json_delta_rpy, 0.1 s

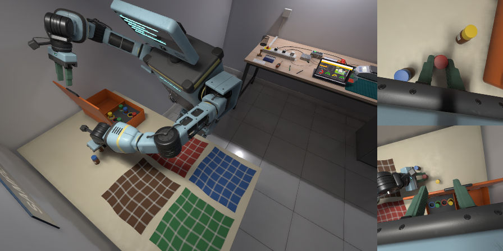R 564 -210 389, 36 8 -93, 23 -97 1, 50. L 582 -88 58, 12 -49 -86, -97 -23 0, 24. Base. Camera 638 592 831, -49 -45 -74, -72 69 6

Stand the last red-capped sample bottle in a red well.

{"left": {"position": {"x": -5.6, "y": 8.6, "z": 13.2}, "grip": 0.18}}
